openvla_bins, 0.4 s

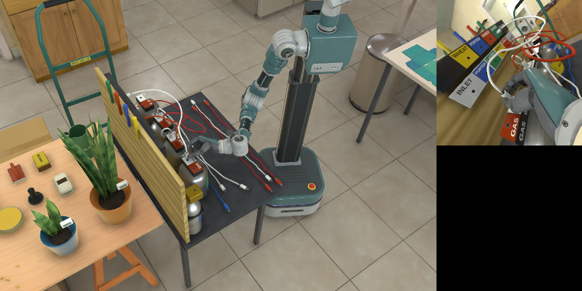R -127 34 1784, -79 55 -25, -60 -63 49, 11, tips 15 33 124, 25 59 126, 7 59 125, -10 43 56, -22 42 51. Base. Camera 2334, 1 -64 -77

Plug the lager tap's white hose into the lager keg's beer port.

129 130 129 128 128 128 1 128 128 128 128 128 128 128 128 128 128 128 128 128 128 128 128 128 128
